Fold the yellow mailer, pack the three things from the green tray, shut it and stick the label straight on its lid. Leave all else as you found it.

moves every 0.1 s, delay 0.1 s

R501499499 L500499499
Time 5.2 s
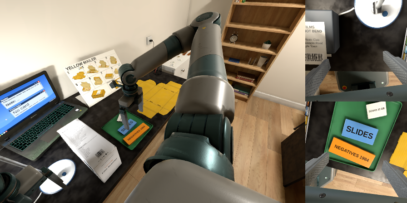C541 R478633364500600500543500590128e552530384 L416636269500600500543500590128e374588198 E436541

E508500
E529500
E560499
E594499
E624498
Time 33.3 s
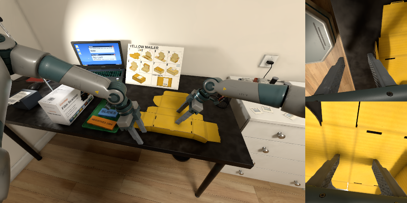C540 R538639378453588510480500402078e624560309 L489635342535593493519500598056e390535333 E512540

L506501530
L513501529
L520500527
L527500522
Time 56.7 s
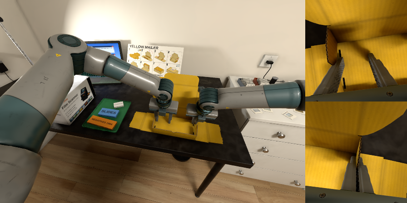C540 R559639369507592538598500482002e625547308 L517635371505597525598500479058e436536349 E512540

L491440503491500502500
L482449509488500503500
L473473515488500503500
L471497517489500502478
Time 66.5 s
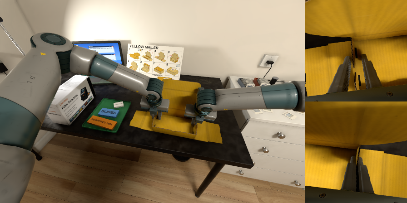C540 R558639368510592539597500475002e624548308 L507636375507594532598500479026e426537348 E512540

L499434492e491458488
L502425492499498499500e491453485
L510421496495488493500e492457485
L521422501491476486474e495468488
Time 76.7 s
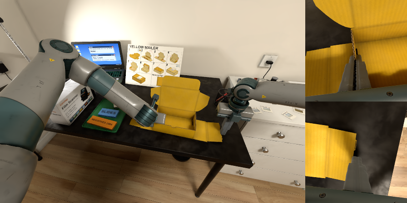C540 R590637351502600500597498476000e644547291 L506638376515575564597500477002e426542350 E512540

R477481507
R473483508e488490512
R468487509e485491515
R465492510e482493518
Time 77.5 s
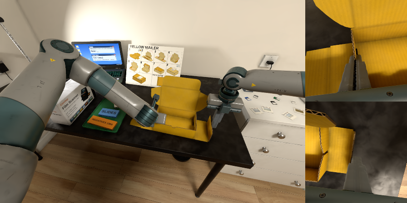C540 R576628354501600500597500476000e636542298 L507638376516575564597500477002e427542349 E512540

R472519508
R479522506
R487522504
R496519501
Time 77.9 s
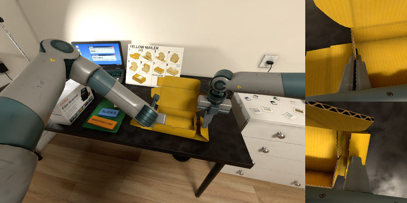C540 R566634356500600501597500476000e629546305 L507638376516575564597500477002e427542349 E512540

R507509498
R518499495
R532492492e522494480
R542490490e527491474
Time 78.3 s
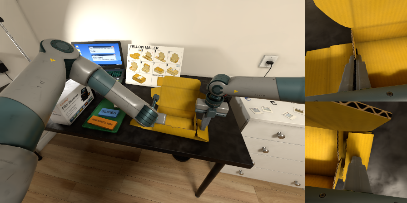C540 R568636356500600501597500476000e632546302 L507638376516575564597500477002e427542349 E512540

R547495488
R546501489
R534510491
R520518495
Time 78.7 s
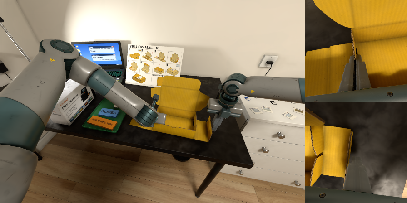C540 R580634353500600501597500476000e639545296 L507638376516575564597500477002e427542349 E512540

R501521500
R487519505
R477514507
R473509507
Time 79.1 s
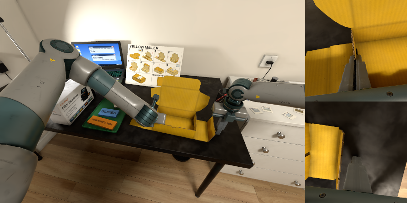C540 R584639352500600501597500476000e641548294 L507638376516575564597500477002e427542349 E512540

R475505507
R479503506
R484502505
R488501504
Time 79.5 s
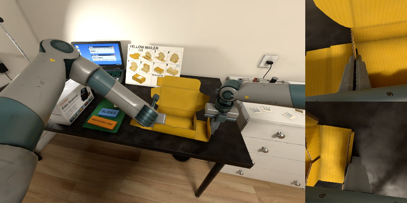C540 R577641354501600500597499476000e636549300 L506638376516575564597500477002e427542350 E512540

R489498504
R490495503
R489491503
R489486503
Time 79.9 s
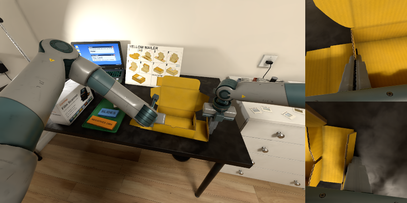C540 R576641354502600500597498476000e634549301 L506638376515575564597500477002e426542350 E512540

R487482504
R484480505e496487502
R480478506e494488504
R475479507e490487507
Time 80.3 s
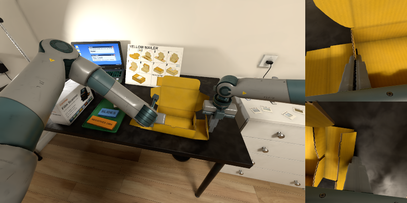C540 R575635354503600500597497476000e633545301 L506638376515575564597500477002e426542350 E512540

R470481508e487491510
R466485510
R462492511
R461500511501500504500
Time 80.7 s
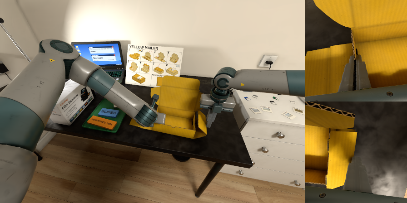C540 R570628356503600500597497476000e630541304 L506638377516575564597500477002e426542350 E512540

R478500507502500507500
R497495501504500514500e524506481
R515493496507500526500e554515453
R527490492509500537540e573527429
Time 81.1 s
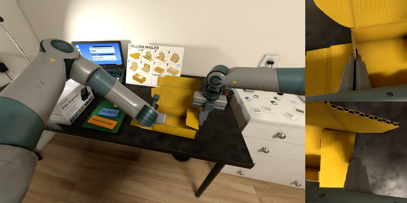C540 R562628357496600501597504476000e629543305 L507638376516575564597499477002e428541349 E512540

R529491493510500540540
R524494495510500538540
R518498497510501533515
R513502498508501530500
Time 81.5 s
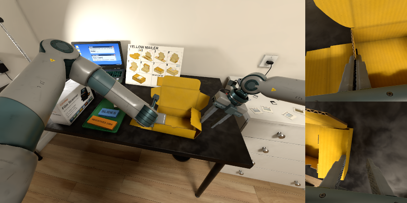C540 R569625355459591510588542479049e649552285 L506638376516575564597500477002e427542350 E512540

R510502499506501523500
hold
hold
R500500501501500502500
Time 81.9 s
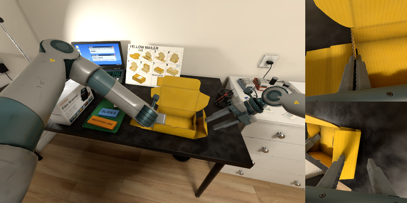C540 R573626355436575516573566482054e657563271 L506639376516575564597500477002e427542350 E512540

hold
hold
R489503503
R479506506
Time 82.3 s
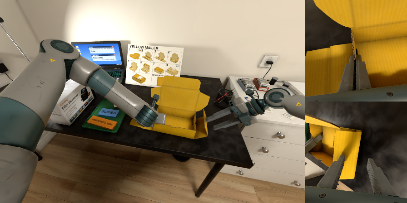C540 R573626355435574517572567482054e658564271 L506639376516575564597500477002e427542350 E512540

R468505509
R465503510e486498525
R464500510501501498500
R467499509502503495500
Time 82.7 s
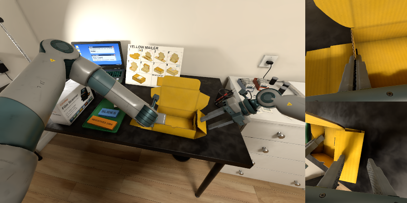C540 R564627357435574517572567482054e654564277 L506638376516575564597500477002e427542350 E512540

R470500508503505488500
R475502507505507482500
R481503507508509475500
R488504506511511470495
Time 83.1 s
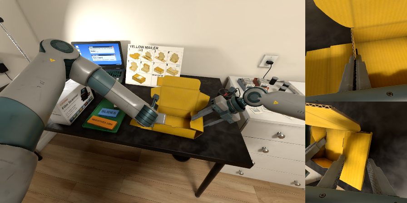C540 R556627359446581522579558481054e649556285 L506638376516575564597500477002e427542350 E512540

R493505505514511465500
R497505505517510462495
R500508505517508461500
R501510505517506463494
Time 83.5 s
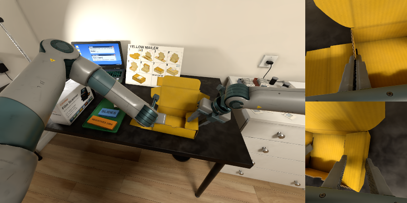C540 R553629360481590539593529478044e637545298 L507638376516575564597500477002e427542350 E512540

R501513504515504468500
R500515503512502475500
R501517502508501484497
R502517501
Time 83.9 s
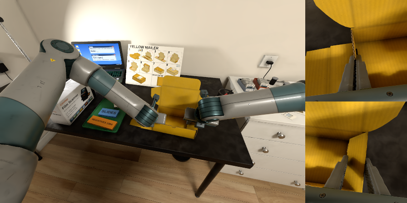C540 R554633361512584553597501476036e622545310 L507638376516575564597500477002e428542350 E512540

R503513500
R504510500
R506505499
R507503499500500499492
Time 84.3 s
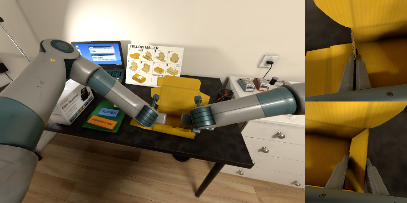C540 R554636361515582556597498476036e621547311 L507638376516575564597500477002e427542349 E512540

R508502498
R509501498500501499490
R509500498499501499490
R507500499499501499490
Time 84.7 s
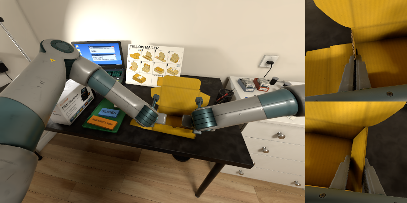C540 R555637361515581556597498477025e622548310 L507638376516575564597499477002e427542349 E512540

R506499499499501499490
R505499499500501499490
R504499499500501499490
R503499499500500499491
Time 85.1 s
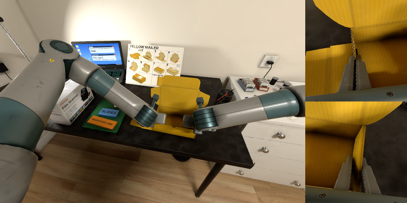C540 R556637360515582556597498476017e622548310 L507638376517575564597498476002e427542349 E512540

R502499500500500499493
R502499500500500499493
R502499500500501499494
R501499500500501499495
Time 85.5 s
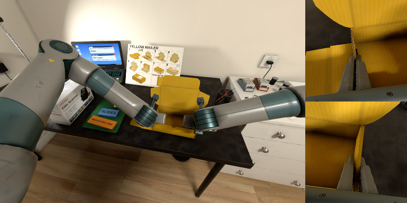C540 R557637360515582556597498477011e623548310 L507638376517575564597498476002e426542349 E512540

R501499500500501499495
R500499500500500500495
hold
hold
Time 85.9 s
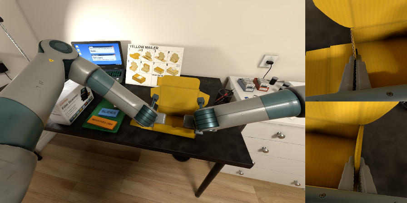C540 R557637360515582556597498476009e623548310 L507638376517575564597498476002e426542349 E512540

hold
hold
hold
hold
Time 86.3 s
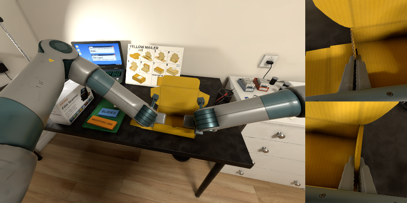C540 R557637360516582556597498476008e623548310 L507638376517575564597498476002e426542349 E512540

L498518500
L498512500
L498506500498499502522
L498504500
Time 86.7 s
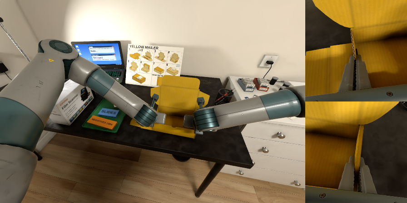C540 R557637360516582556597498476008e623548310 L507638376517575564597498476002e426542349 E512540

hold
hold
L497502499
R500499499500501500500 L494489488e503488498
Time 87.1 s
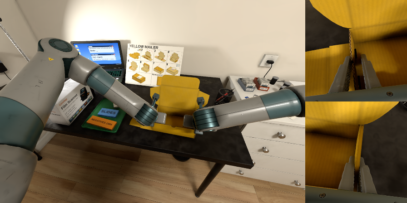C540 R556637360515582556597497477008e622547309 L507638375516576563597499477024e426541348 E512540

L491472475e500476495
L489453460
R500499498 L492442454499500501500
L509446466494500501500
